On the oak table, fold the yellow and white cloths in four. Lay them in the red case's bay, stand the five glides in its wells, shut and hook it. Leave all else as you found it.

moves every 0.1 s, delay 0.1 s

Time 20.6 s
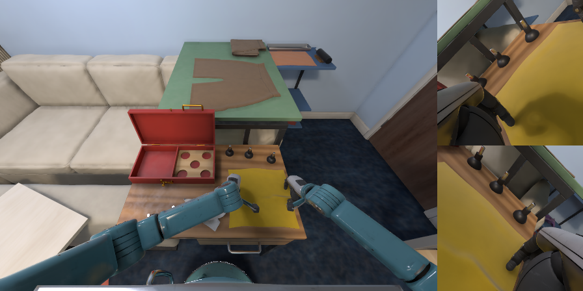C550 R572658319500600500500500600024t515520624i515575626m506543574e610595234 L516658321500600500483500402024t515482625i515428626m506456574e446604265 E500550

Rt500504500i500494500 Li500506500
Rt500504500i500494500 Lt500495500i500506500
Rt500505500i500493500 Lt500494500i500506500
Rt500505500i500492500 Li500507500
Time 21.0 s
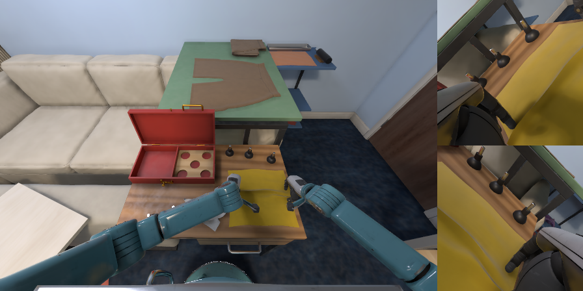C550 R572658319500600500500500600019t515523625i515571626m506543574e610595234 L517658321500600500483500402018t515478625i515433626m506456574e446604265 E500550

Rt500505500i501492499 Lt501494500i501507500
Rt500505500i501491499 Lt501494500i501507500
Rt500505500i501491499 Lt501494500i501507500
Lt500494499i500507499
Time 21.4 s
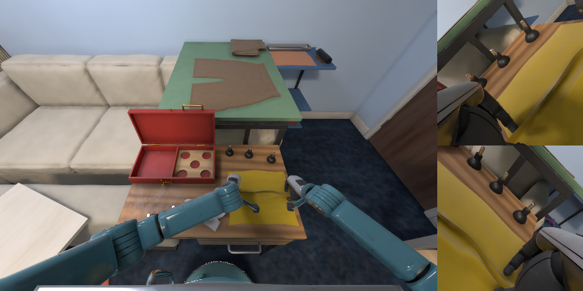C550 R572658319500600499500501600010t515529625i516564626m506543574e610595234 L517658321500600500483500402009t515472625i516440626m506456574e446604265 E500550

Rt500505500i500494500 Lt500493499i501508499
Rt500505500i501495500 Li501508499
Rt500506500i501495500 Lt500495500
Rt500506500i501494500 Lt500496500i501506498
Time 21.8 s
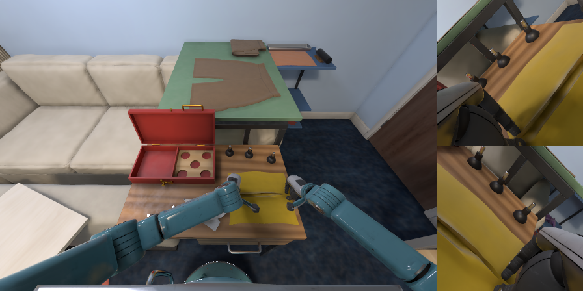C550 R572658319500600499500501600002t515533625i516558626m506543574e610595234 L517658321500600500483500401000t515466624i516447626m506456574e446604265 E500550

Rt500506500i501494500 Lt500496500i501505498
Rt500507500i501493499 Lt500494500
Ri501493498 Li500499500
Rt500510497i501490497 Lt500495499i500502500
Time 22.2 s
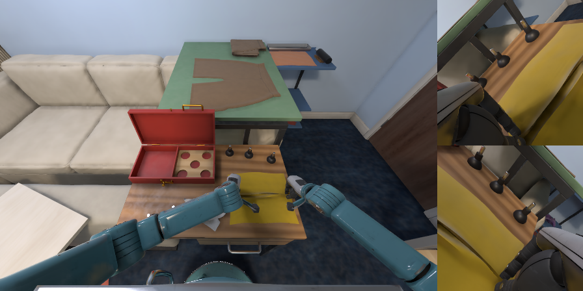C550 R572658319500600499500501600000t515537626i517554626m506543574e610595234 L517658321500600500483500401000t515464625i517449625m506456574e446604265 E500550

Rt501517494i502483494m500500497 Lt501488496i502510497m500500498
Rt502522491i504478491 Lt502482493i503518493m500500497
Rm500500497 Lt502479492i503520491m500500497
Rm500500497 Li503520491m500500497
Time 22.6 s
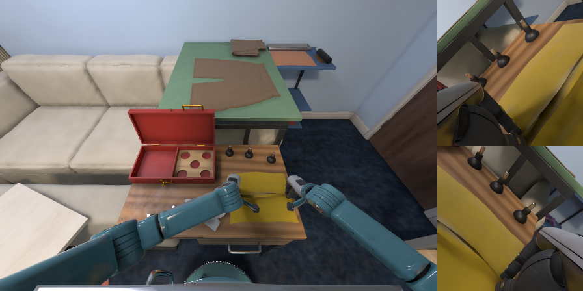C550 R572658319500600499500501600000t515538625i516552626m506543571e610595234 L516658321500600500483500401000t516463625i518449626m506456572e446604265 E500550

Ri504479491m500500497 Lm500500497
R501503499m500500497 Lm500500497
Rt503524491m500500497 Lm500500497
Rm500500497 Lm500500497
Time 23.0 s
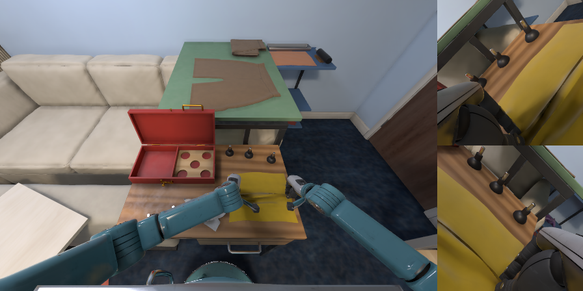C550 R572658319500600499500501600000t515537625i517550625m506543568e610595234 L517658321500600500483500401000t515462625i517449626m506456569e446604265 E500550

Rm500500497 Lm500500497
Rm500500497 Lm500500497
Rt502523491m500501498 Lm500500497
Rm500501498 Lm500499498
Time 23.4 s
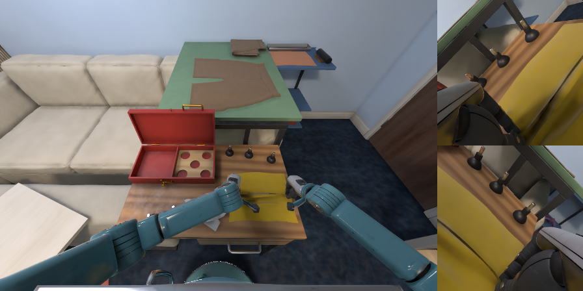C550 R572657319500600499500501600000t515537625i517550625m506544564e610595234 L517658321500600500483500401000t515462625i517449626m506456565e446604265 E500550

Rm500501499 Lm500499498
hold
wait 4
R500492500 L499491500
R499478500 L501478500
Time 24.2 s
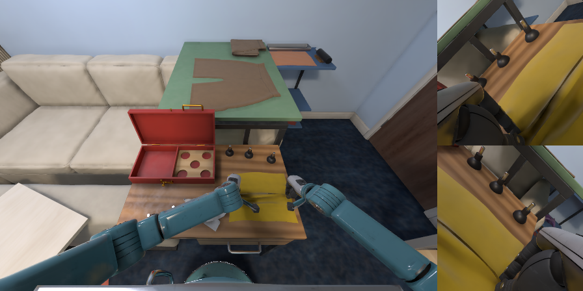C550 R572657319500600499500501600000t515537625i517550625m506545563e610595234 L516658321500600500483500401000t515462625i517449626m506455563e446604265 E500550

R499462503501500500500 L502462502e498495509
R499452505 L502452504501500499500e499492514
R498449512502499500500 L501449512503500499500
R499450521504498500500 L501450520504500500500
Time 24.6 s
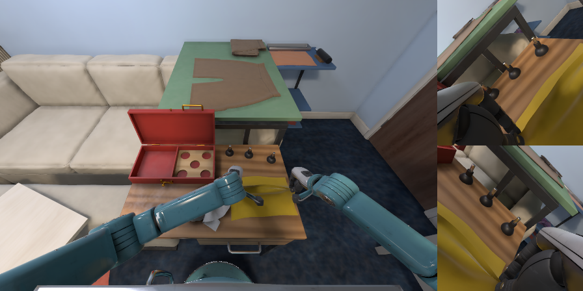C550 R572641320500600500500500600000t515537625i517550625m506545563e614591236 L517641322501600501483501401000t515461625i517449626m506455563e444602268 E500550

R500457530506497500500 L501456527505500500500
R500464536508496500500 L501463532506500499500
R500472535507496501500 L499471532507500499500
R501478529506497501500 L499478527506500499500
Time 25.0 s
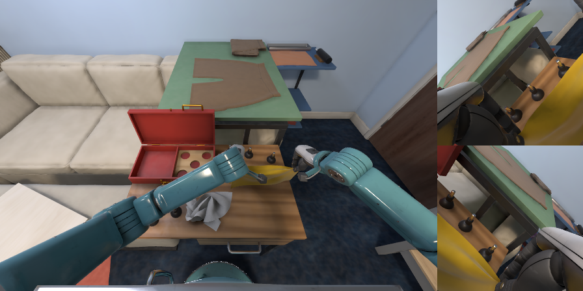C550 R572624333500600509496491599000t515537625i517550625m506545563e616588244 L517624334502600509483509402000t515461624i517448626m506455563e446597276 E500550

R501488517504499500500 L500488516
R500496506 L500495506502500500500
hold
hold
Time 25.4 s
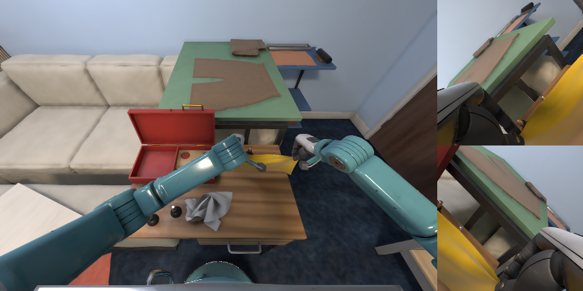C550 R572619340499599514494486599000t515537625i517550625m506545563e614587249 L517619340502599514483514402000t515462625i517449626m506455563e447594279 E500550

hold
hold
hold
L500501500
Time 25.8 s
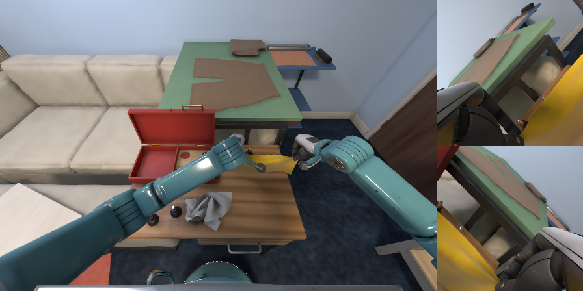C550 R572619340499599514494486599000t515537625i517550625m506545563e615587249 L517619340502599514483514403000t514462625i517449626m506455563e447594279 E500550

hold
hold
hold
hold
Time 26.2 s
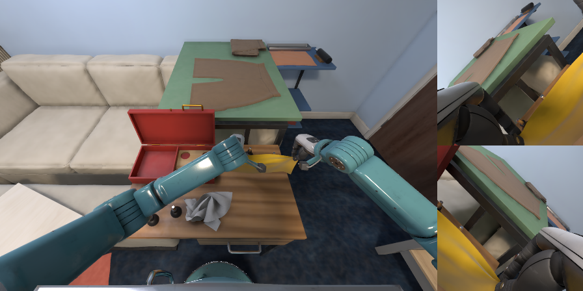C550 R572619340499599514494486599000t515537625i517550625m506545563e614587249 L517620340502599514483514402000t514461625i517449626m506455563e447594279 E500550

hold
hold
hold
hold
